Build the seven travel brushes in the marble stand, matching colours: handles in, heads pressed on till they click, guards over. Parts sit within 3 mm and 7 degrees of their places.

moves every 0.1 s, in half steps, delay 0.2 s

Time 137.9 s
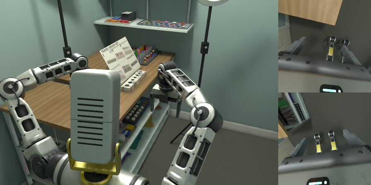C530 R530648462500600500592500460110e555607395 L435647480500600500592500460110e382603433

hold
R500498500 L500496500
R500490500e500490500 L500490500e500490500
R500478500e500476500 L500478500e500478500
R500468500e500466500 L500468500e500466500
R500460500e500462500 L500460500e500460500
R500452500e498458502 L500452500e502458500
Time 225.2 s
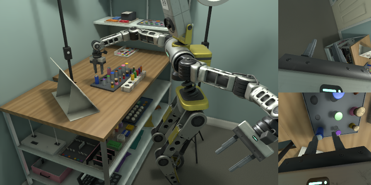C530 R421679636501600499592499462044e488610654 L565632374429570490450459576050e608608450

hold
hold
hold
R500512500
R500526500
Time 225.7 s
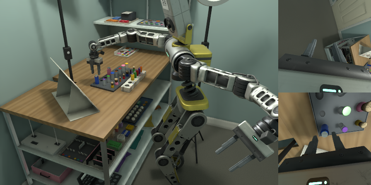C530 R418679636500600500592500462044e487611653 L565632374429570490450459576050e608608450

R500540500
R500548500
R500544500
R500530500
R500514500
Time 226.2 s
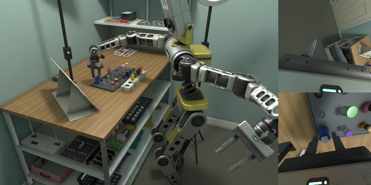C530 R418689636500600500592500462044e486616651 L565632374429570490450459576050e608608450

hold
hold
R500500500500500500460
R500500500500500500460
R500500500500500500470
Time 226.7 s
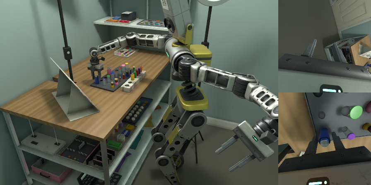C530 R418691636500600500592500462030e486617651 L565632374429570490450459576050e608608450

hold
R500498500
R500486500
R502468500
R506442499
R517424498
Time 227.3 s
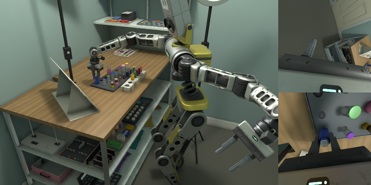C530 R418688636500600500592500462029e487615652 L565632374429570490450459576050e608608450

R540428495
R565444492e542456559
R587468489e553466565
R600490485e557482564
R603500486e559488558
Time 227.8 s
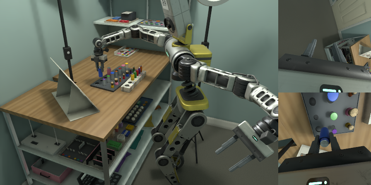C530 R432672635499600500592501462029e496604666 L565632374429570490450459576050e608608450

R603502486
R604504484
R603506486
R602504486
R600504485
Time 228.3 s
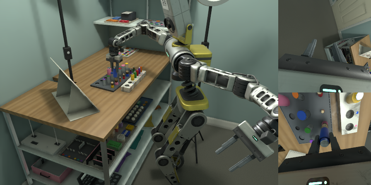C530 R460672631499600500592501462029e512603680 L565632374429570490450459576050e608608450

R589506487
R572512489
R544522494
R521526499
R506518499
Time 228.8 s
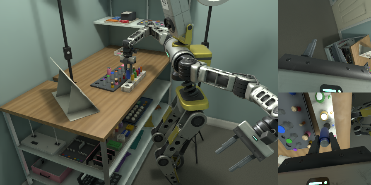C530 R481675628500600500592500461029e522607686 L566632374429570490450459576050e608608450

hold
R500500500
hold
R500502500
R500512500
R498524500
R498536500e491502496
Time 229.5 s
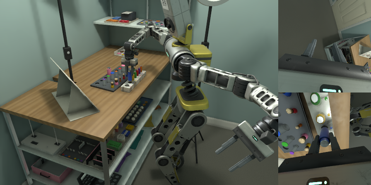C530 R482678628500600500592500462029e522608686 L565632374429570490450459576050e608608450

R500542500e487502493
R500536500
R500528500
R500516500
R500506500
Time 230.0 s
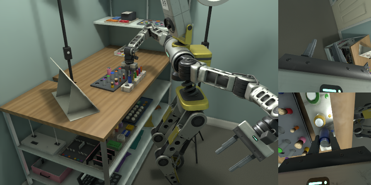C530 R482687628500600500592500461029e520609685 L565632374429570490450459576050e608608450

hold
hold
R500502500500500500512
hold
hold
hold
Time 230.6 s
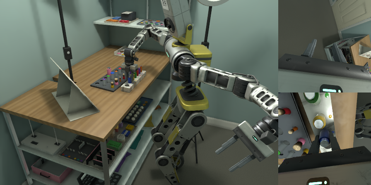C530 R482688628500600500592500461041e519610685 L565632374429570490450459576050e608608450

R500492500
R500478500
R497458503
R489438512
R474440527500500500507
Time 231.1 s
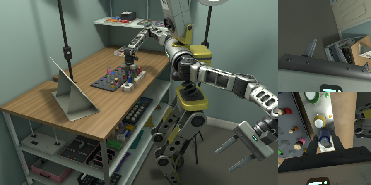C530 R482685628500600500592500462041e521609686 L565632374429570490450459576050e608608450

R453458547
R439478564
R433490571
R430496575
R428498574e483492492
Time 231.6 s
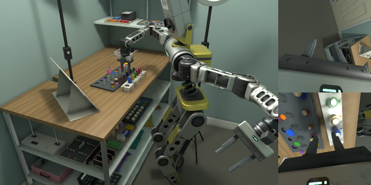C530 R470674640500600500592500461042e524607687 L565632374429570490450459576050e608608450

R428498574e472486486
R428498574e471492485
R428498574e465500482
R430500575e458498476
R437504564
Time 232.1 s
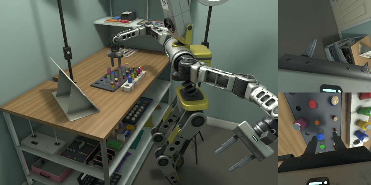C530 R451673660500600499592499462048e517606683 L565632374429570490450459576050e608608450

R452512549
R471524530
R487532513
R495526503
R500512500
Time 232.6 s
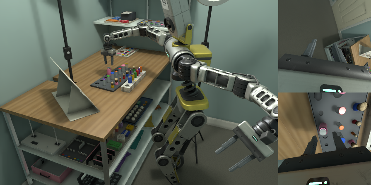C530 R438676674500600499592500462048e508608678 L565632374429570490450459576050e608608450

hold
R500500500
hold
R500506500
R500518500
R500532502
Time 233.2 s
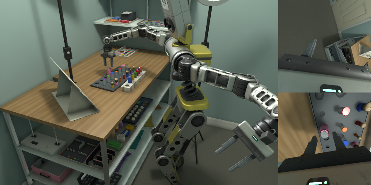C530 R437679674500600500592500462048e508608678 L565632374429570490450459576050e608608450

R500546500
R498546500
R500536500
R500522500
R500510500
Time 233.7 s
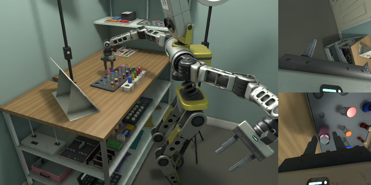C530 R437689674500600500592500462048e506612676 L565632374429570490450459576050e608608450

hold
hold
R500500500500500500460
R500500500500500500460
R500500500500500500466
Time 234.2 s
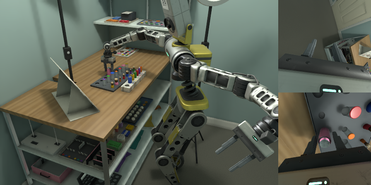C530 R437691674500600500592500462046e506613676 L565632374429570490450459576050e608608450

hold
R500492500
R500478500
R500456500
R503432497
R509420486
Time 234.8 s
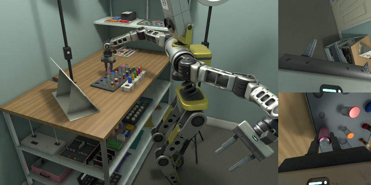C530 R437688674500600500592500462033e507611677 L565632374429570490450459576050e608608450

R521424470e522464513
R534444450e529474517
R546470432e529486517
R554492422
R558502417
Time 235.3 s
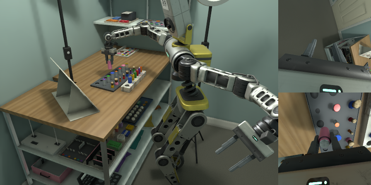C530 R443670665499600500592501462033e514604681 L565632374429570490450459576050e608608450

R556504416
R556506416
R556508416
R558508417
R558506417
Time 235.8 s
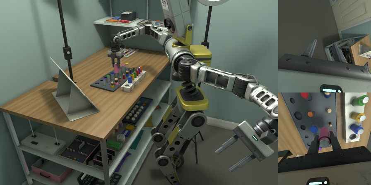C530 R459670643499600500592501462033e517604683 L565632374429570490450459576050e608608450

R556506416e477488485
R550510423
R543512436
R533518454
R518524475
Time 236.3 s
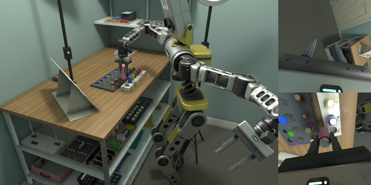C530 R474673621500600500592500462033e512602679 L565632374429570490450459576050e608608450

R506522491
R500512498
hold
hold
R500512500
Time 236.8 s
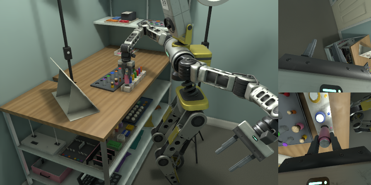C530 R477677616500600500592500462033e509604678 L565632374429570490450459576050e608608450

R500524500
R500536500
R500542500
R500538500
R500530500e491502494
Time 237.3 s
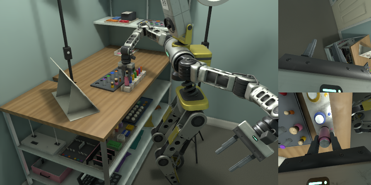C530 R477683616500600500592500462033e508606677 L565632374429570490450459576050e608608450

R500516500e495496495
Re498500498
hold
hold
R500502500500500500512
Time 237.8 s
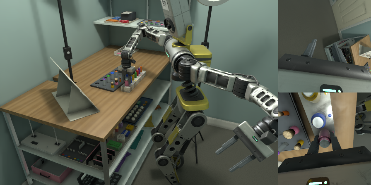C530 R477688616500600500592500462033e507607676 L565632374429570490450459576050e608608450

hold
hold
hold
R500496500
R498484500
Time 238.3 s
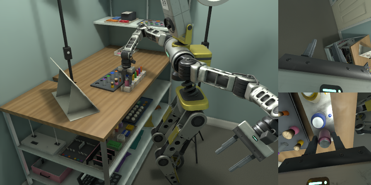C530 R477689616500600500592500462045e506607676 L565632374429570490450459576050e608608450

R498466500
R499444506
R495430515
R485440531
R472462551500500500482
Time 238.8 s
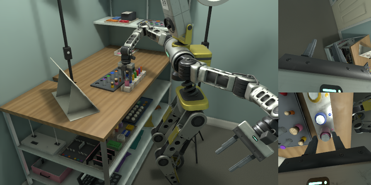C530 R476677617500600500592500462045e510604679 L565632374429570490450459576050e608608450

R463492572
R459516583
R459528583
R461528575e513506507
R471522557
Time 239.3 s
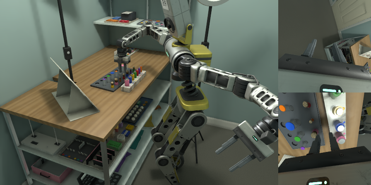C530 R467676636500600500592500462027e519606684 L565632374429570490450459576050e608608450

R482512537
R492506519
hold
hold
hold
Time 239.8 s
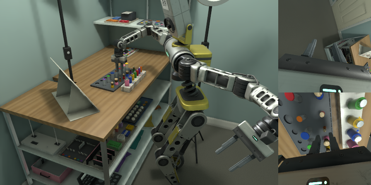C530 R462679646500600500592500462027e520607685 L565632374429570490450459576050e608608450

hold
hold
R500500498
hold
R498500498
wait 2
R502512500
R502526502
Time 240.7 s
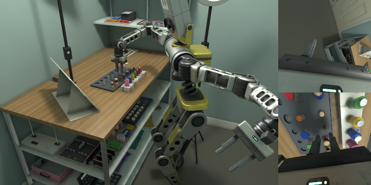C530 R462679645500600500592500462027e520607685 L565632374429570490450459576050e608608450

R502542502
R500554500
R500560500
R500558502
R500546502
